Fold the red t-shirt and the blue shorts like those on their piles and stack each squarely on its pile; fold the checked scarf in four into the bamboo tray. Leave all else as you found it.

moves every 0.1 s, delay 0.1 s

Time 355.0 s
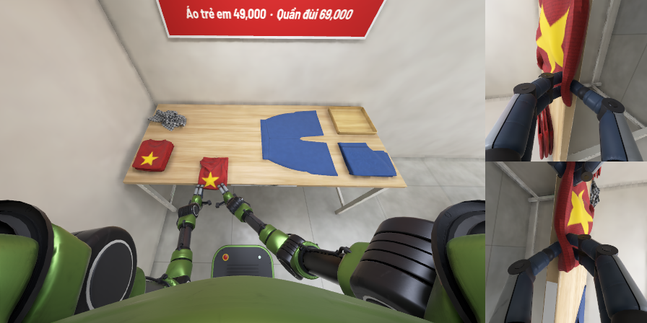C558 R465731344448531580483405526002t500488646i512507647m488508648e544655251 L435731344504531595498595469002t500512645i512492648m488492647e448655222 E500557

R500475504 L501475503500502500500
R500469508499500499500 L501469507499502500500
R500465512 L500465511498502500500
R500463516498499498500 L500463516497502500500
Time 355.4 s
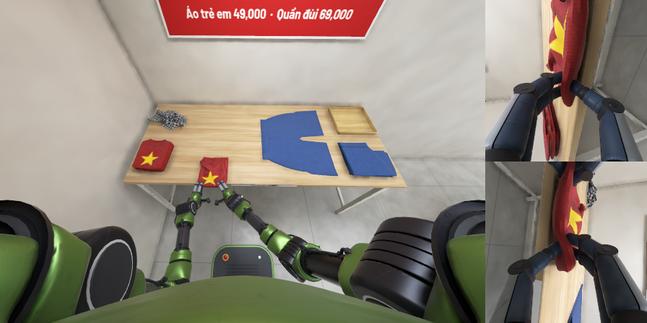C558 R465724346449532580483405527002t500488646i512507647m488507648e546656249 L436724346505532595498595468002t500512645i512492648m488492647e448655221 E500557

R500463519498499498500m500471484 L500463520497502500500
R500463522497499498500 L501463522497502500500
R500463524497500498500 L501464524497502500500
R500463524497500498500 L501463524497502500500
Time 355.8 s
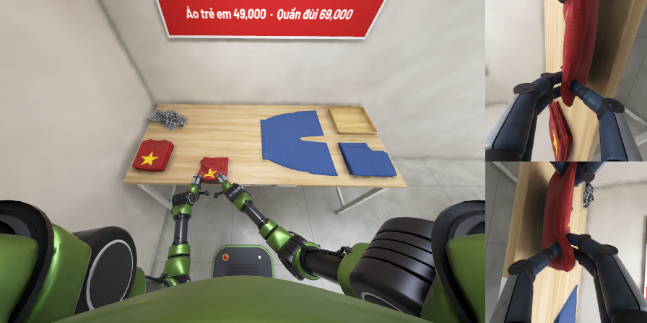C558 R465712353449535578481406529002t500488646i512507647m488507648e545656250 L436712352507535593497594465002t500512645i512492648m488492647e448655223 E500557

R500463524498500498500 L500463524497502501500
R500463523498499498500 L500463523496502501500
R501463521497500498500 L500463522496502501500
R501462520497500498500 L501462521
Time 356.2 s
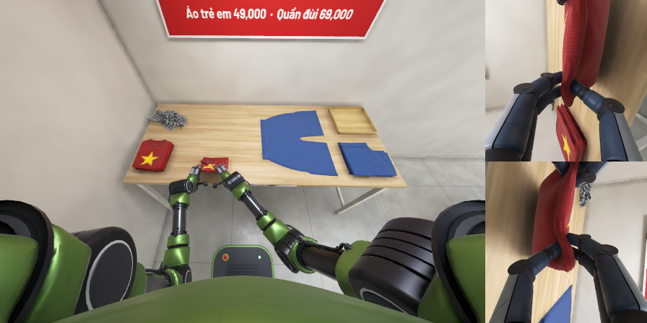C558 R465701360449538577478408532002t500488646i512507647m488507648e543655255 L435701360509539592496592461002t500512645i512492648m488492647e446656229 E500557

R501462519497500498500 L501462520497501500500
R501462519498500498500 L501462519497500500500
R501461519498500498500 L500461519497500500500
R500461519497500498500 L500461518497500501500
